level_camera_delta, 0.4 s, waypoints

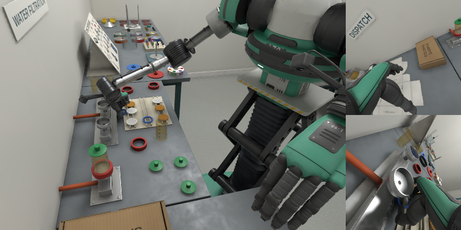R -211 578 773, 23 97 5, -20 -1 98, 25, tips 16 19 107, 16 74 108, 6 45 64, -10 43 56, -22 42 51. L 190 298 207, 0 100 -1, 82 1 57, 96, tips 15 12 123, 21 -106 124, 4 -106 125, -13 -107 122, -28 -104 102. Camera 585, 2 60 80, 100 -3 0

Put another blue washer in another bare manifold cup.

R501485500500500500485t500504499i501496499m500500500r500500500l501499501 L500500500
